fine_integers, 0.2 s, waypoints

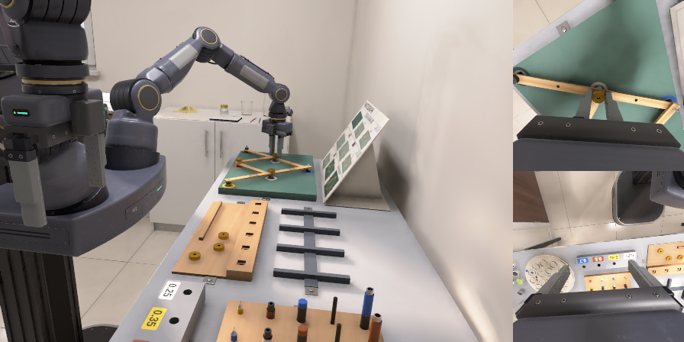R 268 -420 256, 0 0 -100, 0 100 0, 110. L 437 565 57, 0 0 -100, 86 -52 0, 24. Base. Camera 543 -799 430, -12 94 -31, 99 14 4
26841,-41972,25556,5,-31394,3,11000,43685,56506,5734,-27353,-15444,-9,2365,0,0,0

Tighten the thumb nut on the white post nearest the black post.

26841,-42059,25517,5,-31405,-5,11000,43683,56555,5682,-28178,-13904,24,0,13,-21,0
